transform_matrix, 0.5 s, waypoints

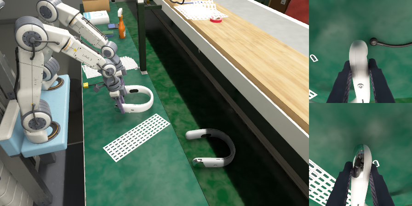R 633 -113 60, 19 1 -98, 29 95 7, 27. L 665 31 60, 20 -8 -98, 11 99 -6, 27. Camera 576 -911 766, 20 73 -65, 96 -26 0
right matrix: -0.937 0.293 0.189 0.633 0.300 0.954 0.011 -0.113 -0.177 0.067 -0.982 0.060; gripper: 0.027
left matrix: -0.973 0.107 0.205 0.665 0.092 0.992 -0.080 0.031 -0.212 -0.059 -0.976 0.060; gripper: 0.027

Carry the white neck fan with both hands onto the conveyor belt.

right matrix: -0.963 0.181 0.198 0.768 0.192 0.981 0.038 -0.100 -0.187 0.075 -0.980 0.060; gripper: 0.000
left matrix: -0.976 -0.007 0.219 0.782 -0.022 0.998 -0.065 0.047 -0.218 -0.068 -0.974 0.061; gripper: 0.000
